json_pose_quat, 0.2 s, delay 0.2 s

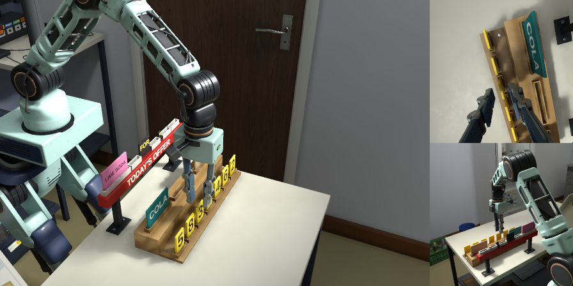R 577 -114 95, 0 0 -100, -100 0 0, 30. Camera 933 -853 783, -33 77 -55, 92 40 1
{"arm": {"position": [0.577, -0.114, 0.095], "rotation": [0.000, 0.707, -0.707, -0.001], "gripper": 0.030}}

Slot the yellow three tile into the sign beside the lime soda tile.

{"arm": {"position": [0.578, -0.114, 0.066], "rotation": [0.001, 0.708, -0.706, 0.000], "gripper": 0.001}}
